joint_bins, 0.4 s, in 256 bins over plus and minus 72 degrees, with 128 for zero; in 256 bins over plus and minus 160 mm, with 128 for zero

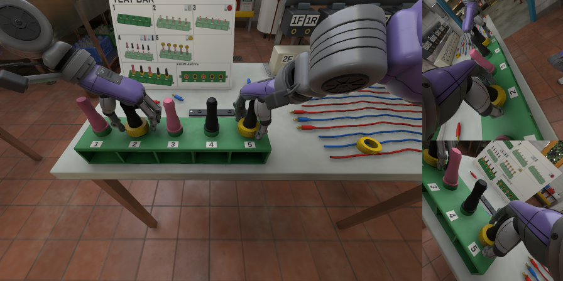R joints 151 50 -113 130 68 -57 62, 478 -91 892, 0 0 -100, 90 44 0, 56, tips 15 11 124, 24 82 126, 6 82 125, -10 40 66. L joints 145 62 -111 108 124 -58 -47, 478 177 890, 0 1 -100, -14 99 1, 56, tips 16 -11 125, 24 -82 125, 6 -82 125, -10 -40 66. Torso joints 291. Base. Head 0 50. Camera 198 0 1168, 64 0 -77, 0 -100 0

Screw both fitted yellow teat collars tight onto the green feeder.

117 133 138 108 185 141 20 151 128 128 128 128 128 128 128 128 128 128 128 128 139 136 120 154 71 140 228 150 128 128 128 128 128 128 128 128 128 128 128 128 128 128 128 128 128 128
